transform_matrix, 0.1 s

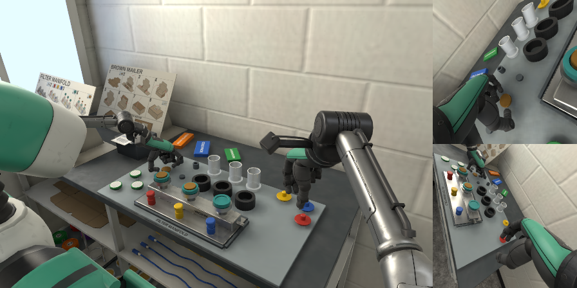R 493 -259 186, 1 0 -100, 75 66 0, 34, tips 15 22 124, 24 71 126, 6 72 125, -10 40 66, -22 39 60. L 598 241 16, 0 0 -100, -88 47 0, 26, tips 16 -18 106, 16 -75 108, 6 -43 74, -10 -40 66, -21 -39 60. Base. Camera -7 -434 564, 71 54 -45, 59 -81 -2
right matrix: -0.664 0.748 0.006 0.493 0.748 0.664 -0.002 -0.259 -0.006 0.003 -1.000 0.186; gripper: 0.034; thumb: 0.015 0.022 0.124; index: 0.024 0.071 0.126; middle: 0.006 0.072 0.125; ring: -0.010 0.040 0.066; little: -0.022 0.039 0.060
left matrix: -0.472 -0.881 0.000 0.598 -0.881 0.472 0.002 0.241 -0.002 0.001 -1.000 0.016; gripper: 0.026; thumb: 0.016 -0.018 0.106; index: 0.016 -0.075 0.108; middle: 0.006 -0.043 0.074; ring: -0.010 -0.040 0.066; little: -0.021 -0.039 0.060
base: 0.000 0.000 0.000

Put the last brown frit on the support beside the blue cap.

right thumb: 0.015 0.023 0.124; index: 0.024 0.071 0.125; middle: 0.006 0.071 0.125; little: -0.021 0.039 0.060
left matrix: -0.473 -0.881 0.002 0.598 -0.881 0.473 0.002 0.241 -0.003 0.000 -1.000 0.016; gripper: 0.025; thumb: 0.017 -0.020 0.106; index: 0.017 -0.073 0.108; middle: 0.007 -0.043 0.073; ring: -0.010 -0.040 0.065
